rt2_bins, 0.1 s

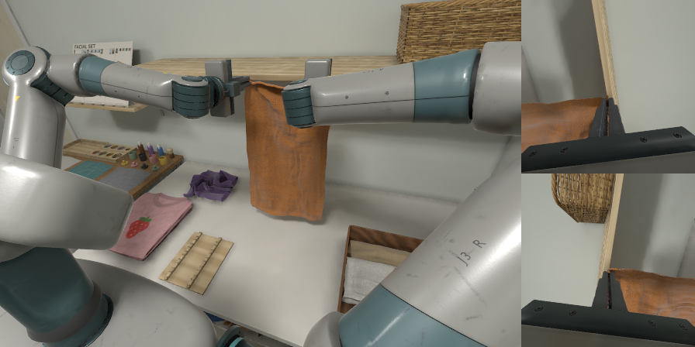R 681 -169 1370, 99 0 -10, -10 0 -99, 3. L 681 65 1371, 99 0 -11, 11 -1 99, 5. Base. Camera 5 -261 1533, 77 34 -54, 36 -93 -7

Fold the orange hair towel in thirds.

0 130 126 126 128 129 128 252 130 127 126 127 129 128 250 128 128 128
